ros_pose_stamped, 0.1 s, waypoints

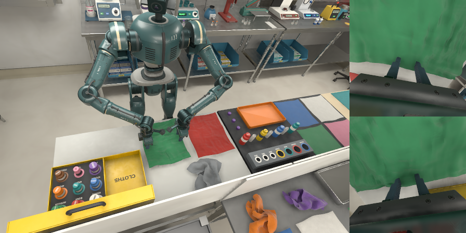R 433 -148 14, -1 0 -100, 100 0 -1, 37. L 428 59 14, -1 1 -100, -100 1 1, 37. Base. Camera 961 -267 961, -57 28 -77, 30 94 13
right_pose: {position: {x: 0.4332, y: -0.1476, z: 0.0138}, orientation: {x: -0.709, y: -0.706, z: 0.003, w: 0.002}}
right_gripper: {position: 0.0369}
left_pose: {position: {x: 0.4280, y: 0.0592, z: 0.0141}, orientation: {x: -0.702, y: 0.712, z: 0.009, w: 0.001}}
left_gripper: {position: 0.0372}
base: {forward: 0.0000, left: 0.0000, turn_left: 0.000}

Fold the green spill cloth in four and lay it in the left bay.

right_pose: {position: {x: 0.4331, y: -0.1477, z: 0.0117}, orientation: {x: -0.710, y: -0.704, z: 0.003, w: 0.002}}
right_gripper: {position: 0.0370}
left_pose: {position: {x: 0.4281, y: 0.0592, z: 0.0124}, orientation: {x: -0.702, y: 0.712, z: 0.009, w: 0.002}}
base: {forward: 0.0000, left: 0.0007, turn_left: 0.000}
